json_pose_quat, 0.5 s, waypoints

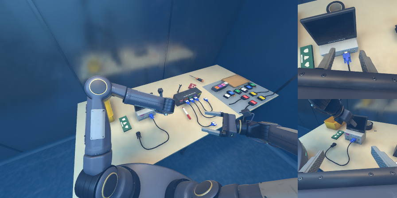R 390 -240 1144, 31 89 -34, 94 -34 -3, 110. L 518 48 1068, 60 33 -73, 33 -93 -15, 55. Base. Camera 53 12 1605, 69 12 -71, 17 -99 0
{"right": {"position": [0.390, -0.240, 1.144], "rotation": [0.339, -0.674, -0.465, -0.463], "gripper": 0.110}, "left": {"position": [0.518, 0.048, 1.068], "rotation": [0.129, -0.921, -0.130, -0.343], "gripper": 0.055}, "base": [0.000, 0.000, 0.000]}

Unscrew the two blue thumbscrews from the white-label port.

{"right": {"rotation": [0.339, -0.673, -0.466, -0.463]}, "left": {"position": [0.514, 0.010, 0.991], "rotation": [0.283, -0.886, -0.205, -0.306]}}
